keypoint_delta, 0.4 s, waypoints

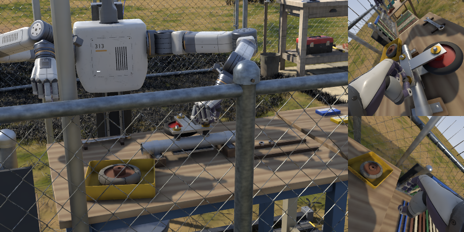R -373 427 1438, 0 100 0, 17 0 -99, 45, tips 15 17 124, 24 76 126, 6 77 125, -10 40 66, -21 39 59. L 94 549 1551, 0 100 0, 91 0 42, 4, tips 18 -33 106, 18 -59 107, 6 -45 62, -11 -43 56, -22 -42 51. Base. Camera 651, -1 31 95, 100 2 0

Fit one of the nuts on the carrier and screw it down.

R501501499498499497498500506t500500500i500500500m500500500r500500499l500500499 L497501501494499480504499521t500491495i502509495m500501501r500500500l501501501 B500500500
